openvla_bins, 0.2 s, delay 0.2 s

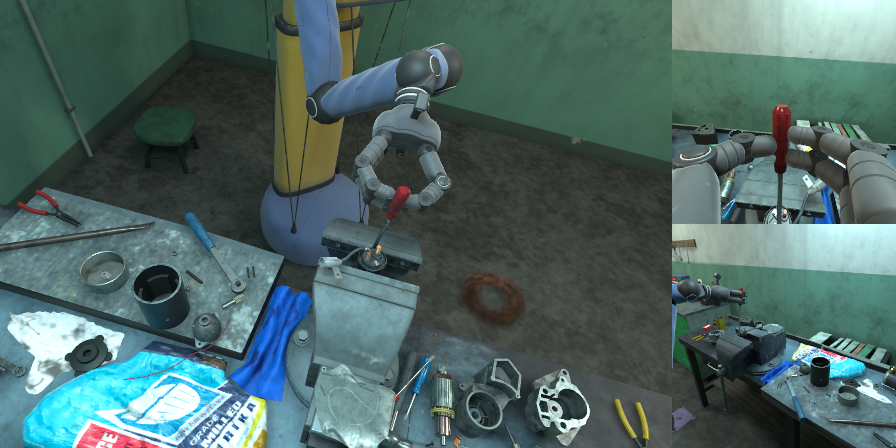R 89 -28 607, -21 91 -37, -98 -22 2, 10, tips 0 -20 159, 15 13 159, -15 13 160. Camera 861, 13 -63 -76

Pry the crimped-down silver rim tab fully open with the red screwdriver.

128 129 128 128 128 128 0 128 128 128 128 128 128 128 128 128
